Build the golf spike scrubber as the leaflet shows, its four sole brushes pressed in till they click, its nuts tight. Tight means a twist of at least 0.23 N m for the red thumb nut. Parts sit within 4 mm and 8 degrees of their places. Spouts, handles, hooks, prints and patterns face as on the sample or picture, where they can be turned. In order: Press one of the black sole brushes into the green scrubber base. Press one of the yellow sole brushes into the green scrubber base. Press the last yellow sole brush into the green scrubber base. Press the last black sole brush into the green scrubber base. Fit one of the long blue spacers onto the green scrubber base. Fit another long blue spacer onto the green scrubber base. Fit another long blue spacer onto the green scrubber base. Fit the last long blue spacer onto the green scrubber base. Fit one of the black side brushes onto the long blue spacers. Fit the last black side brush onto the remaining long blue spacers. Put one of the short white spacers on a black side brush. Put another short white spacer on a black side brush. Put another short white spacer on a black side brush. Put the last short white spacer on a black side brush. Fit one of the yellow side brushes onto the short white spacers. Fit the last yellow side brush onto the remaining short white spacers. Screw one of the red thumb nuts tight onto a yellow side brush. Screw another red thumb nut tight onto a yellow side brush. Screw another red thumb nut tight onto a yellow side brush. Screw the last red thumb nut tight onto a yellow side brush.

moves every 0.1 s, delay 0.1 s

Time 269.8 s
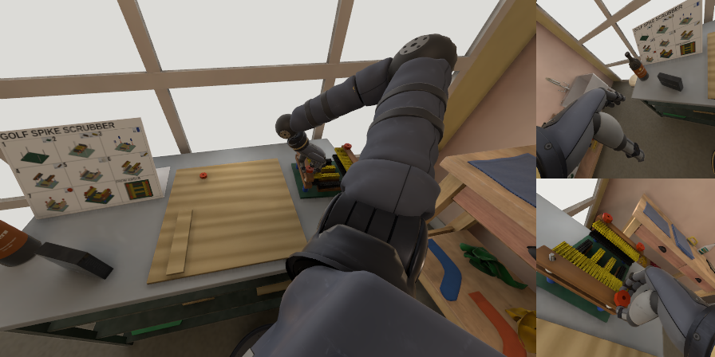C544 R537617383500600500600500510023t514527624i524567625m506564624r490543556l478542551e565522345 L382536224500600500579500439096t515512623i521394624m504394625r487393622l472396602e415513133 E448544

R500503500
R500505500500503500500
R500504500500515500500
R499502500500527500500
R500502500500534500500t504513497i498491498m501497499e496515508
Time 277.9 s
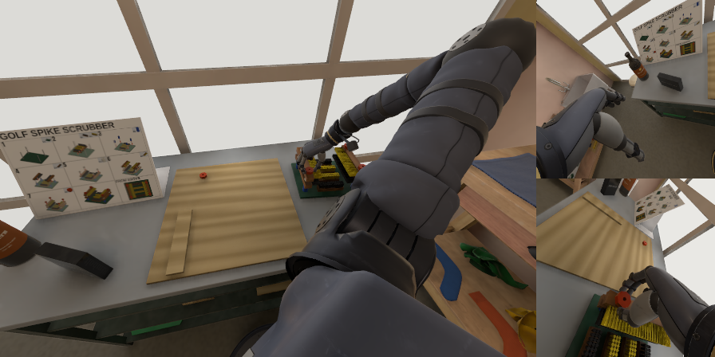C544 R537618384500600500401500511025t512526624i524566625m506567625r490540564l479539558e578515331 L382536224500600500579500439096t515512623i521394624m504394625r487393622l472396602e415513133 E448544

R500499500501543500500t509525492m499486495l501500498
R500499501501542499500t510526492r500500497l500500498
R501500501500542499500t512526492i498489497l500500498
R501500501500543500500t514526491r500501497l500500498
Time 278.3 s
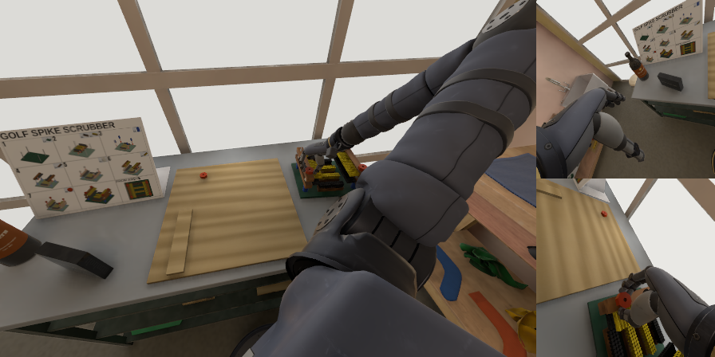C544 R537618384500600500427500568024t509526624i524564625m506567625r490540561l479540555e580509324 L382536224500600500579500439096t515512623i521394624m504394625r487393622l472396602e415513133 E448544

R502500501500540499500
R502500501500525499500t515526491r500501497l500501498
R502500500501510499500
Rt517526491i497490496m499484494r500501498l500501498
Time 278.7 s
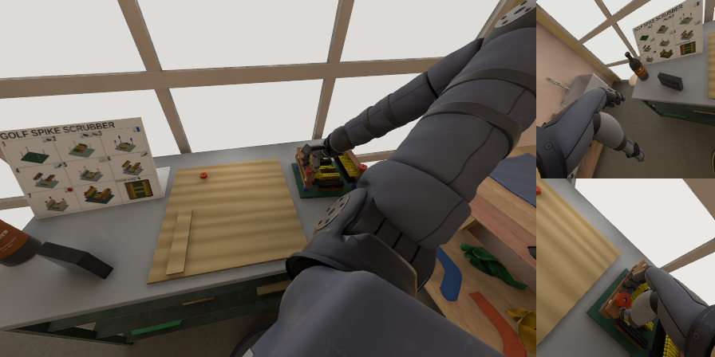C544 R537618384499600499470500596023t508527623i525564625m506568625r490541558l478540553e582509323 L382536224500600500579500439096t515512623i521394624m504394625r487393622l472396602e415513133 E448544

hold
R503500501500502499500t519529489i497488496m499482493r500502499l500501499e495496503
R503500501500511499500t520531487i497486495m498481492
R502500501500520499500t520532487
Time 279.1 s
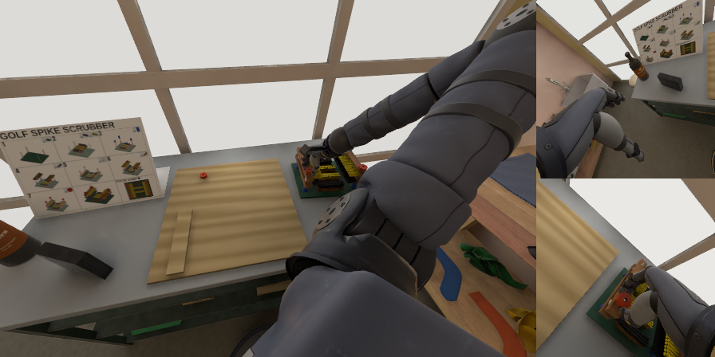C544 R537618383499600500473500596023t508528623i525564625m507568626r490542556l478541551e582510323 L382536224500600500579500439096t515512623i521394624m504394625r487393622l472396602e415513133 E448544

R502500501500523500500t519532487i496485495
R502500501500524500500
R502499500500525499500t521532486
R502500500500523499500
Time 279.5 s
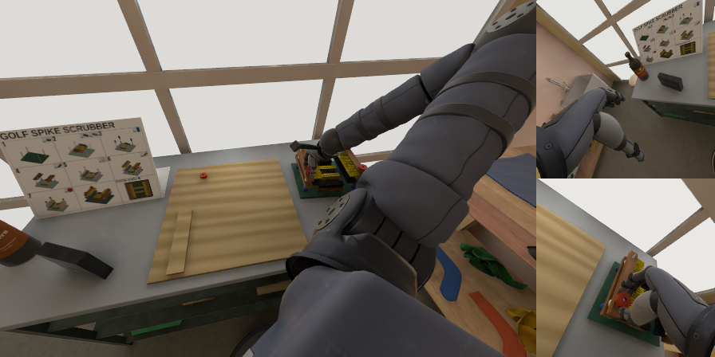C544 R537618384499600500503500600023t509528623i525564625m505567625r490543556l478542551e581512325 L382536224500600500579500439096t515512623i521394624m504394625r487393622l472396602e415513133 E448544

R502500500500515499500t521531487m500483493
hold
Rt521529488
R503500500499502500500
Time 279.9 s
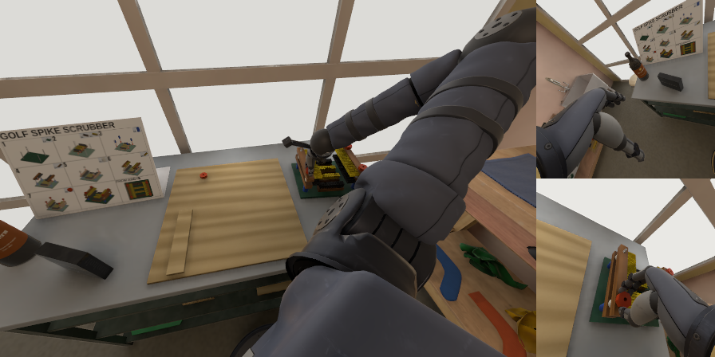C544 R537618384500600501523499597022t508528623i525564625m505567625r490543556l478542551e581514328 L382536224500600500579500439096t515512623i521394624m504394625r487393622l472396602e415513133 E448544

hold
hold
R503500500500513499500t521528489m500484493
R503500500500522499500e495510512
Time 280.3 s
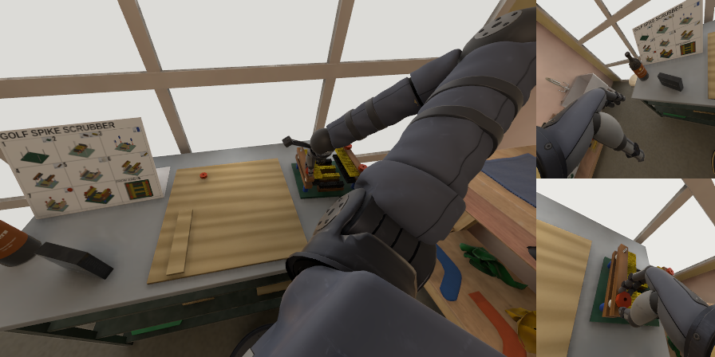C544 R537618384500600500523500597022t508528623i525564625m505567625r490543556l478542551e581514328 L382536224500600500579500439096t515512623i521394624m504394625r487393622l472396602e415513133 E448544

R503500500500517500500t521528489i495485494
R503500499500508500500
hold
Rt522529488m500483493
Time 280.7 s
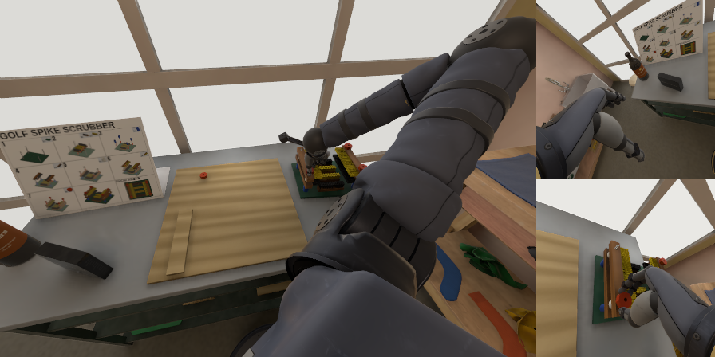C544 R537618384499600500542500591022t508528623i525563625m505567625r490543556l478542551e580516330 L382536224500600500579500439096t515512623i521394624m504394625r487393622l472396602e416513133 E448544

hold
Rt522530488e505507500
Re511513498
Re512516498
R504499499e512516497
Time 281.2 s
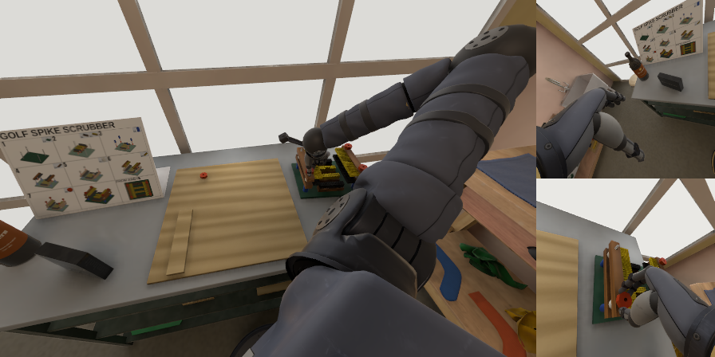C544 R537618384499600500542500591022t508528623i525564625m505567625r490543556l478542551e582519330 L382536224500600500579500439096t515512623i521394624m504394625r487393622l472396602e416513133 E448544

Re511515497
R503499499500499499500t513517495i498491497m500490496e509511496
R503499499500492499500t501502500i500499500m500499500
R503499499500488500500t500499500i500501500m500501500
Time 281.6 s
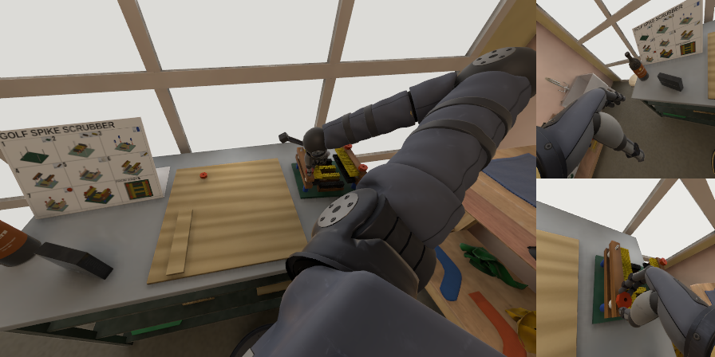C544 R537618384500600500540500592022t508528623i525564625m505567625r490543556l478542551e587524328 L382536224500600500579500439096t515512623i521394624m504394625r487393622l472396602e415513133 E448544

R503499499500488500500t501498500i499503500m500502500
R502494500500492499500t501497500i499504500m500503500
R501482501500496499500t502493500i499507500m500506500r500499502l500499501
R490476499t504493501i499508500m501506500r500498504l500498504
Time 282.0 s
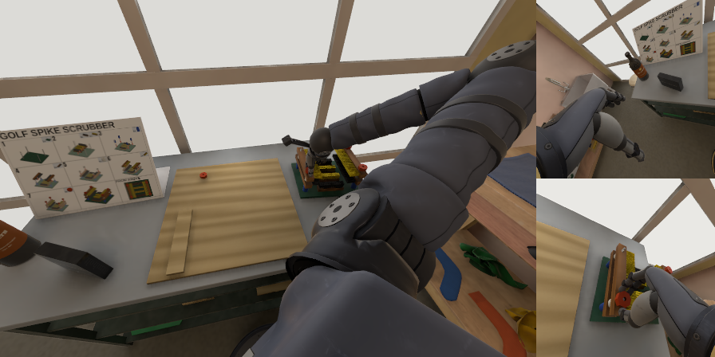C544 R537617384500600500525500597029t508525623i526568625m505570626r490543556l478542551e588521325 L382536224500600500579500439096t515512623i521394624m504394625r487393622l472396602e415513133 E448544

R470480496500498500500t505495501i499506500m501503500r500497505l501497504
R454491494500497500500t504498501i499502500r500499506l501499505
R448504494t503500500
R447512495500498500500r500501503l500500503
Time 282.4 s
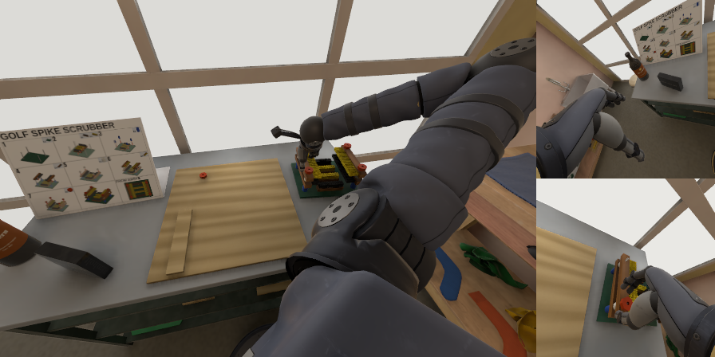C544 R526609382500600500522500598042t513518624i524575625m506576626r490540561l478539555e586523329 L382536224500600500579500439096t515512623i521394624m504394625r487393622l472396602e415513134 E448544

R447515497500497500500r500500502
R447514500500497501500l500500502
R447514503r500499501
R447514505500498500500r500499501l501500501e458574523
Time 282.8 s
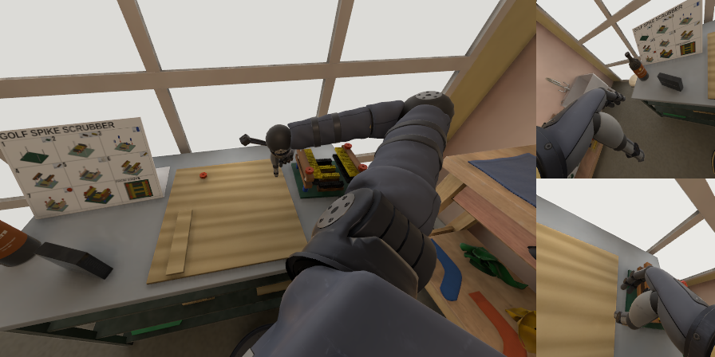C544 R503615380500600500518500598041t514519624i524575625m506575626r490541565l478539559e577548345 L382536224500600500579500439096t515512623i521394624m504394625r487393622l472396602e415513133 E448544

R446514507
R445513509501497500500
R447514510
R448513512501498500500
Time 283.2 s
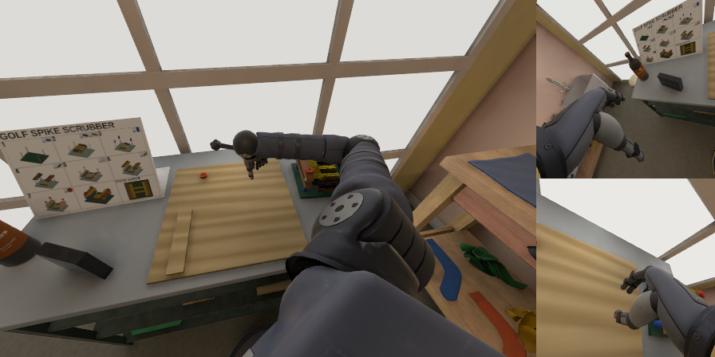C544 R480621384500600500515500599041t514519624i524575625m506575626r490540566l479539560e557577353 L382536224500600500579500439096t515512623i521394624m504394625r487393622l472396602e415513133 E448544

R448512514500498500500
R448512516500497501500
R449512518
R450512520501498501500e450504498
